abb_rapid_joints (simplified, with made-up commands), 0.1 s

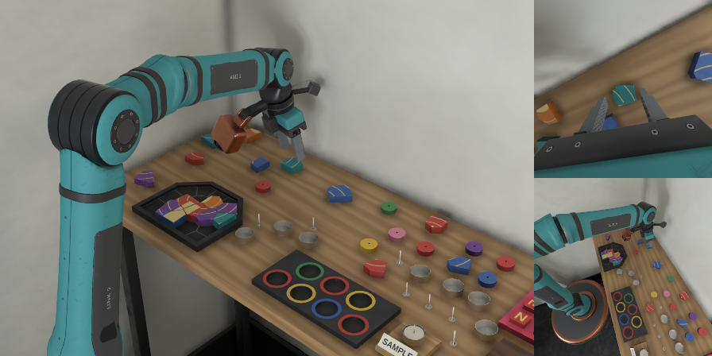R joints -12 9 99 -7 60 -149, 777 129 52, 23 -6 -97, -27 -96 0, 57. Camera -423 -929 992, 61 58 -54, 67 -74 -3
MoveAbsJ [-12.1,9.4,98.5,-7.3,59.9,-149.1], v10, fine, tool0;
g_MoveTo 56.5;

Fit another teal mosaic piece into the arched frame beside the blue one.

MoveAbsJ [-12.2,9.5,98.5,-7.5,59.6,-149.1], v30, fine, tool0;
